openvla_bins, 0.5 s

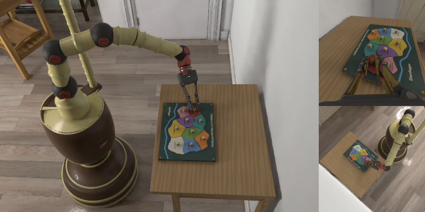R 177 1 1531, 22 97 -4, -97 22 -8, 21. Camera 1239, -8 -63 -77

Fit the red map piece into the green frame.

128 121 120 128 128 128 54
